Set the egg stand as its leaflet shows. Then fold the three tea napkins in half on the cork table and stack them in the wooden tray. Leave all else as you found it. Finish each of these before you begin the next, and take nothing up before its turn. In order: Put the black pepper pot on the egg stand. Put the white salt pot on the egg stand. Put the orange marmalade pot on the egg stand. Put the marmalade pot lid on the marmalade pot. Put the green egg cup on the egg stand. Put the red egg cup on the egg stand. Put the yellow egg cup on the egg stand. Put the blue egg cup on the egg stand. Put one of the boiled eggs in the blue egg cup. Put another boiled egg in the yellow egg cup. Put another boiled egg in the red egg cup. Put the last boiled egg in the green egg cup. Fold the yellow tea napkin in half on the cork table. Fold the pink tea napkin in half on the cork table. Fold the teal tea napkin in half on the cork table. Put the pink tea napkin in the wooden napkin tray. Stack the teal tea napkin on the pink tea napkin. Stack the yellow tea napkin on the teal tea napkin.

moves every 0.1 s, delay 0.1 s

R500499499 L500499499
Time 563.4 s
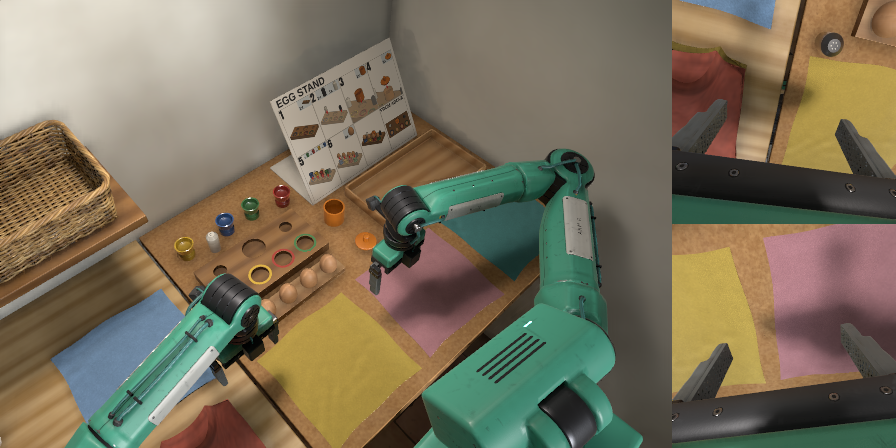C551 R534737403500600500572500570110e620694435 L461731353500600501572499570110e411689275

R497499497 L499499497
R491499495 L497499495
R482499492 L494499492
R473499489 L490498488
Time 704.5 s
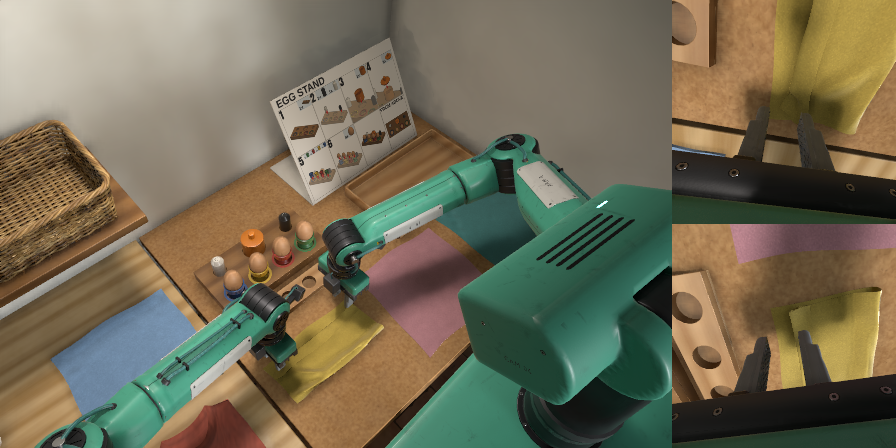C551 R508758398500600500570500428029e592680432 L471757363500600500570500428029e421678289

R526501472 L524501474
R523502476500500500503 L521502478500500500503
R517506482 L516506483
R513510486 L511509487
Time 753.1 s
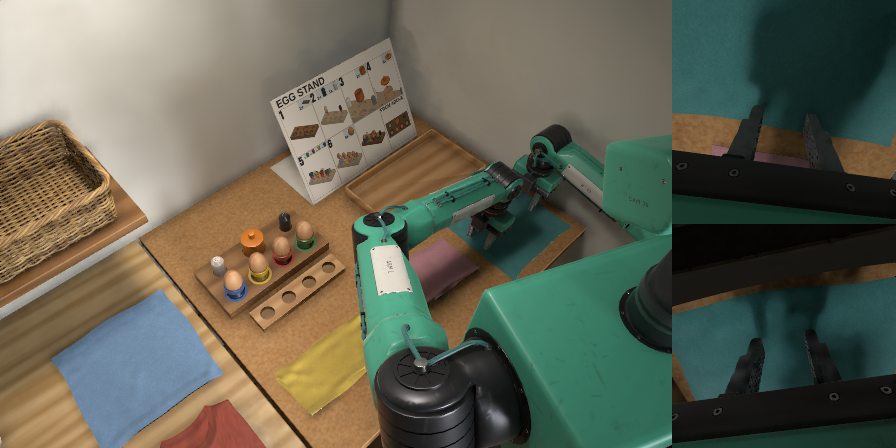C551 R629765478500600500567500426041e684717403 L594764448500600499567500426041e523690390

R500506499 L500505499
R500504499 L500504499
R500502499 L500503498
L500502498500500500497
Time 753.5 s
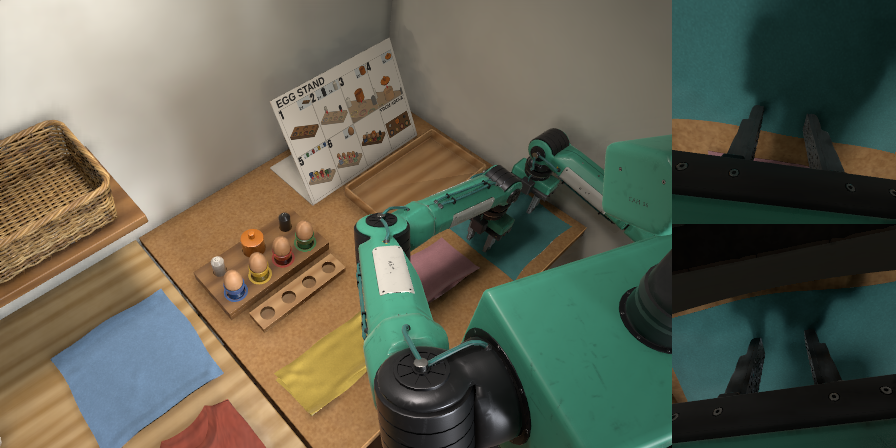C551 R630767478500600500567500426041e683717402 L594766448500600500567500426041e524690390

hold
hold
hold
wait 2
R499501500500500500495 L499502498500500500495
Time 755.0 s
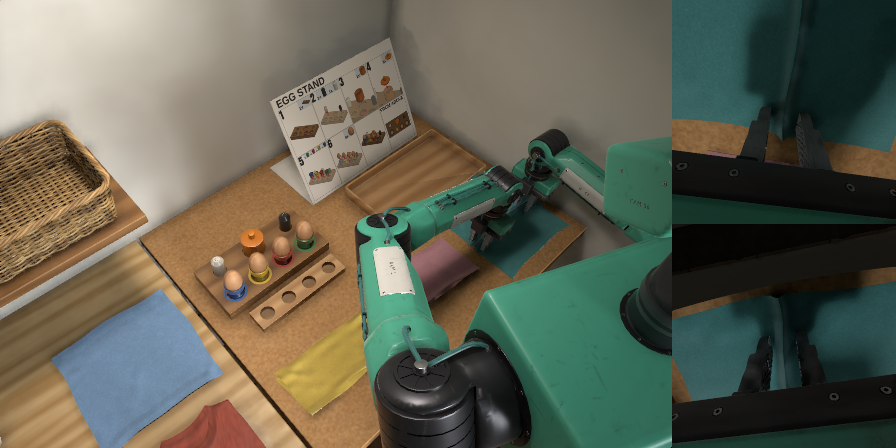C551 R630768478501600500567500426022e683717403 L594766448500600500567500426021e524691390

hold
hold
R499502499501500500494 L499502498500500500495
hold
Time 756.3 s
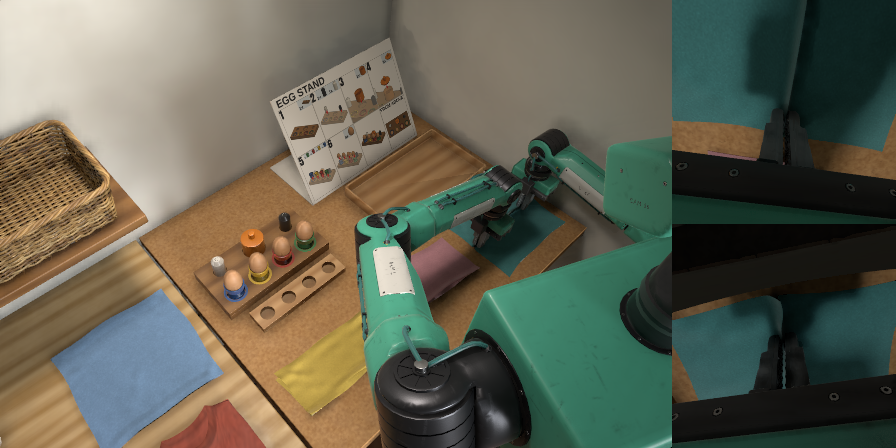C551 R629768478500600500567500426004e683717403 L594766448500600500567500426003e524691390

hold
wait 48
R500499499501500500500 L499499498
R499496500501500501500 L499497499
R499492500502500501495 L498493500501500501500
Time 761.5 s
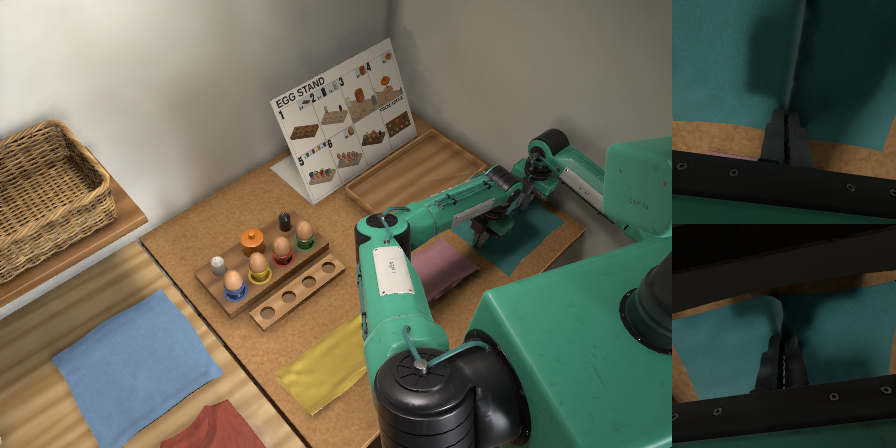C551 R629768478500600500567500426003e683717402 L594766448500600500567500426002e524691390

R498488500502500502500e499500500 L497489500502500502500
R496486501502500502500e498500500 L496486501503500502500
R495485503503500502500e497499502 L495485503503500502500
R494483505503500502500 L494484505503500503500
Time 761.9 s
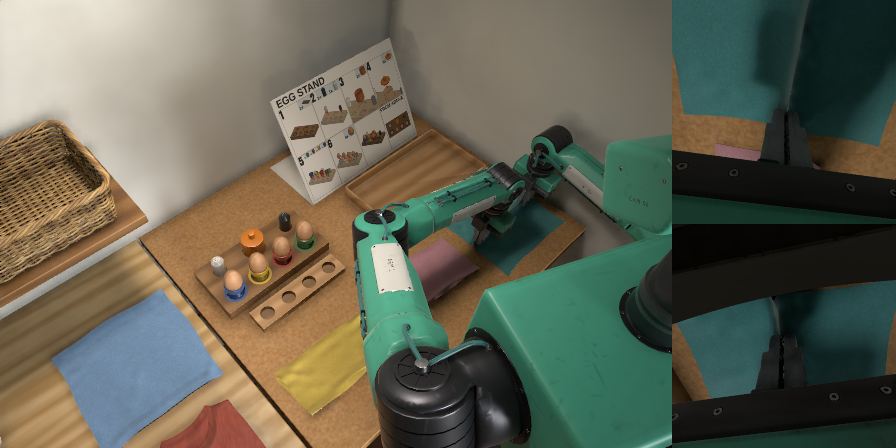C551 R629764479498600502567503426002e684717402 L593762448498600502567503426002e522689391

R493482506503500503500 L493483506502500503500
R493481507503500503500 L492482506503500503500
R492480507503500503500 L491481507503500503500
R490479508503500503500 L490481508503500503500
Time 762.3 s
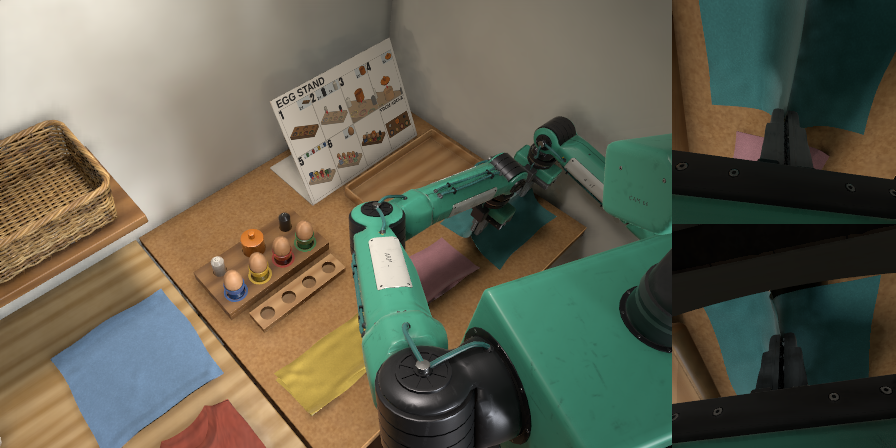C551 R626757482494600507567509426002e683716404 L591755451494600506567509426002e521684392

R489480509504500503500 L490480510503500503500
R489480510504500503500 L489481510503500503500
R489480510503500503500e490498508 L489481510503500503500
R489480510503500503500 L488481510504500503500
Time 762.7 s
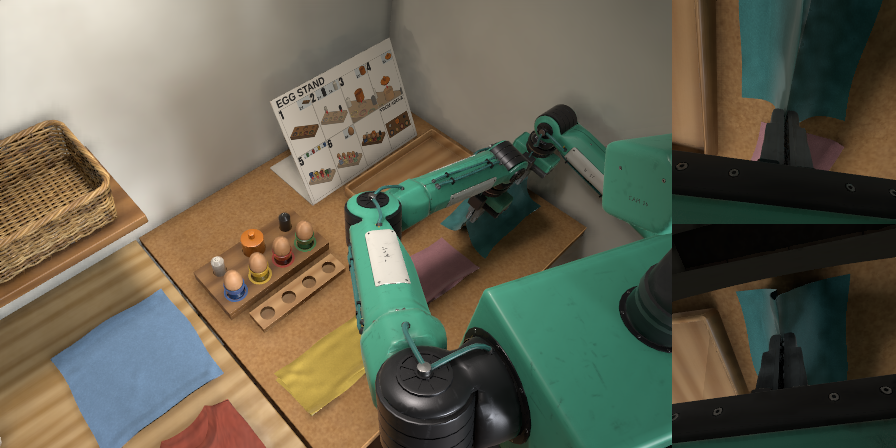C551 R622749486489599511566515427002e682714407 L587747455489599510566515427002e519680394

R489482510503500503500 L488482510503500503500
R489483509503500502500 L489483510503500503500e498487503
R490483509503500502500 L490485509503500502500e499487504
R491485508503500502500 L490487509502500502500
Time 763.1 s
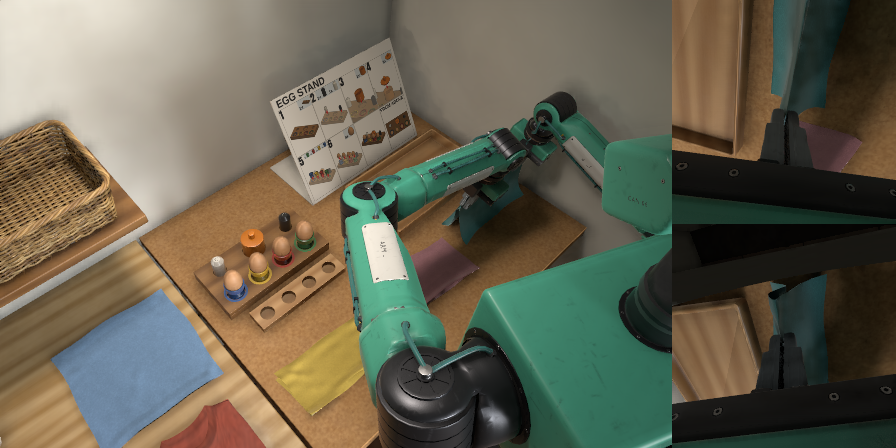C551 R617742491485598515566521428002e678712410 L582740460485598515565521427002e517675395

R492487507503500502500 L491489507502500502500
R493490506 L493490505
R494492504501500501500 L494492504501500501500
hold
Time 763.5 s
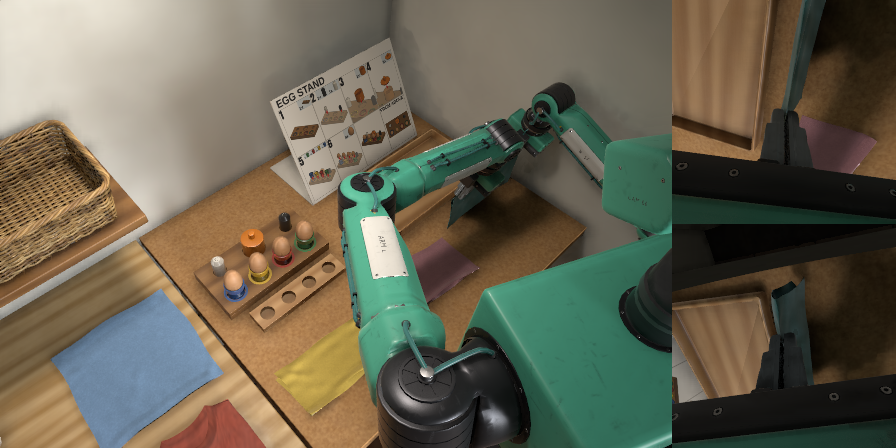C551 R614737494483597518565525428002e676711412 L579736464482597518565525428002e516671396

hold
hold
hold
hold
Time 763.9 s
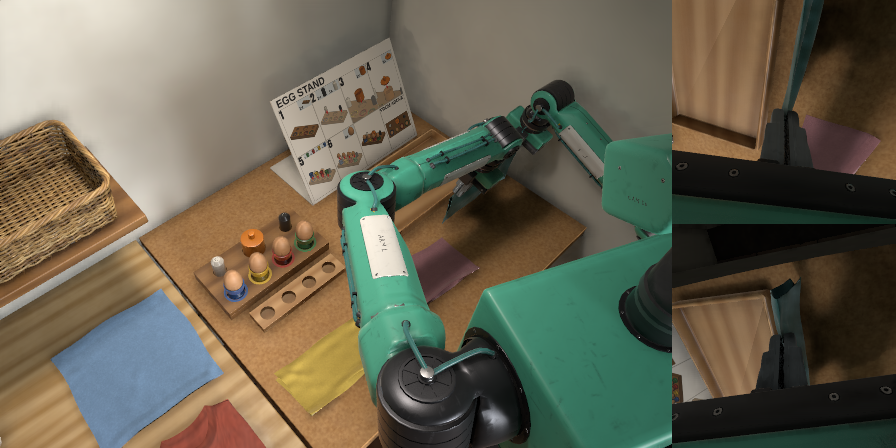C551 R613736495482597518565526428002e675710413 L578735464482597518565525428002e516670396

hold
R501500497 L501500497501500500500
R503503495 L503502495
R505505493501500501500 L505505492
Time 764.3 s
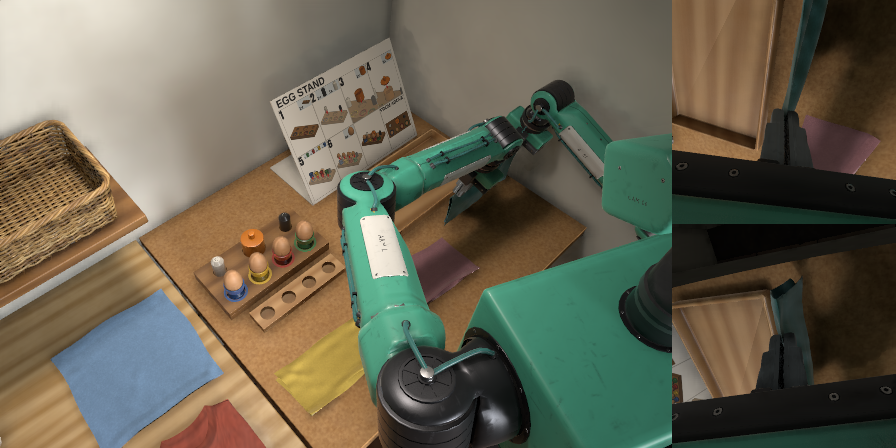C551 R613736495482597518565526428002e676710413 L578735464482597518565526428002e516670396

R506506491 L506506491
R508507490e506507491 L507508490501500501500
R508508490 L508509489
R508510489501500500500 L509510488
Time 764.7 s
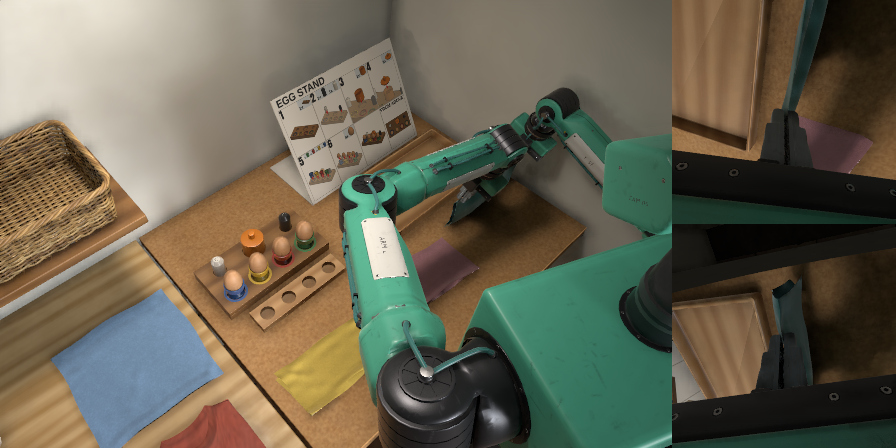C551 R616739492481596519565527429002e679713409 L581738461481596519565526428002e517672396

R509510488501500501500 L509510488
R510511487501500501500 L509511487501500501500
R510512487 L510511486
R510513487501500501500 L510512486501500501500
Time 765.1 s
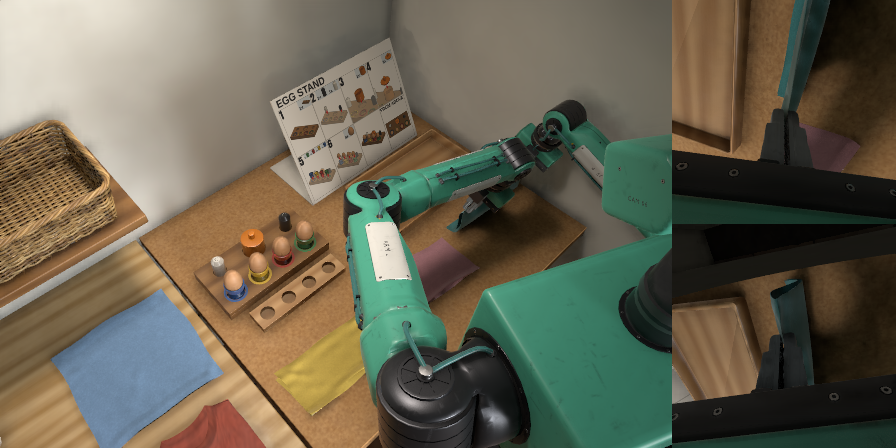C551 R621744487480596521564528429002e686716402 L585743456480596520564528429002e519676395

R510513487 L510513487
R510513487501500501500 L509513488501500501500
R509513488e508506485 L509513488
R509513489501500501500e506506486 L509513488501500501500
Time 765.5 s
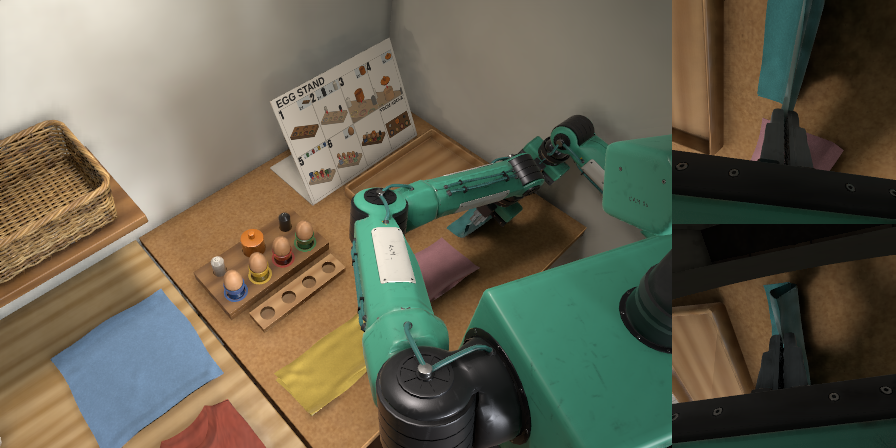C551 R625750482479595522564530429002e691718396 L590749451479595521564530429002e522680394

R508512489 L508513489
R507512490501500500500 L507512490501500500500
R506512490501500500500 L506512490501500500500
R506512491501500501500 L506512490501500501500e508504498
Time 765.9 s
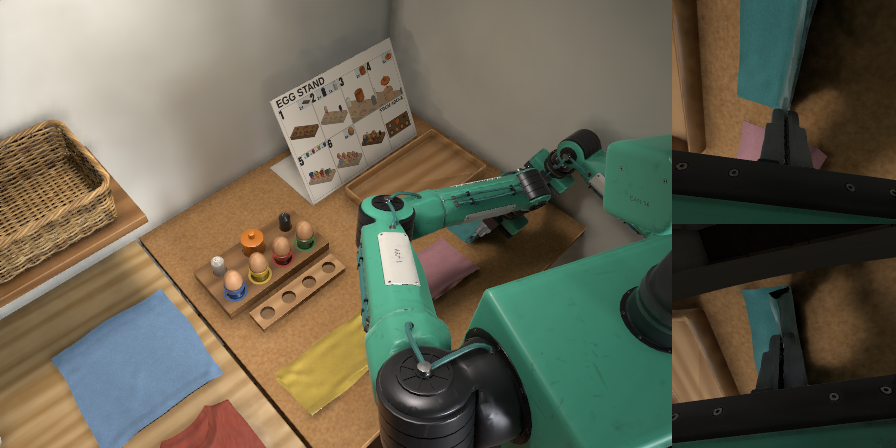C551 R629755478478595522564531429002e694719392 L593754448478595522564531429002e525683393

R506511492501500501500 L506511491501500501500
R505510493501500501500 L505509493
R504508494 L504509493501500500500
R504508494501500500500 L503508494
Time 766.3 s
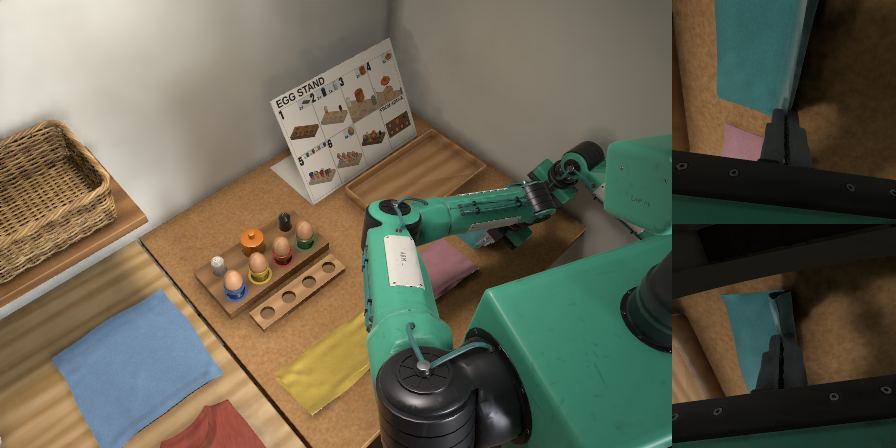C551 R631760475477594524563533430002e697720387 L596759445477595523563532430002e527685392

R503506495 L503507494501500501500
R503505495 L502505496
R502504496 L502504496
R501502498501500501500
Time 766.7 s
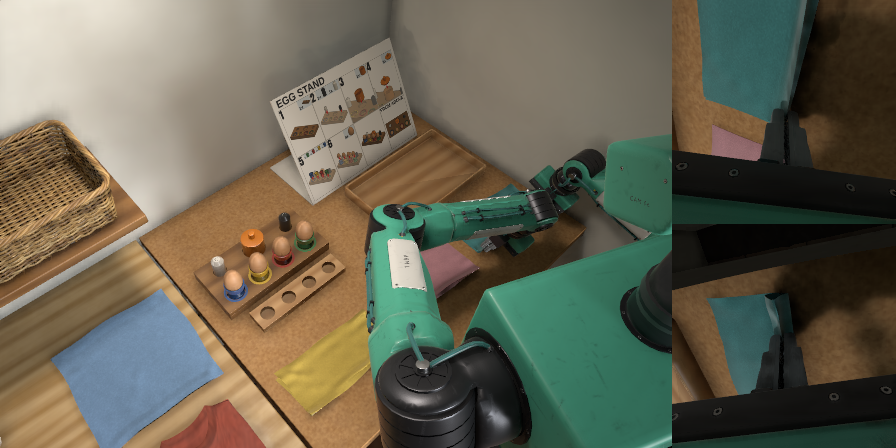C551 R633764473477594524563533430002e699720384 L597763443476594524563534430002e529687391

L500500498
R499499499500500500500
hold
hold
